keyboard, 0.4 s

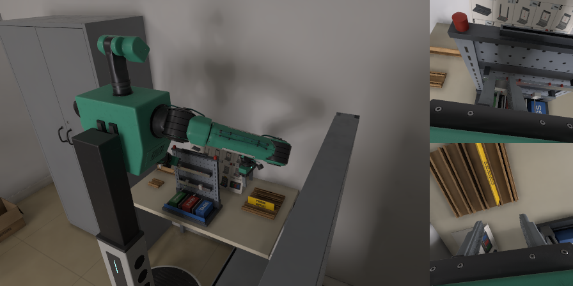R 152 964 1309, 4 100 3, -59 5 -81, 59. L -235 841 1345, 36 63 69, 86 5 -50, 19. Base. Camera 1149, -2 48 88, 100 4 0

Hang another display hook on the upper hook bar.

L> d27 r2 s2 q1 l2 x19
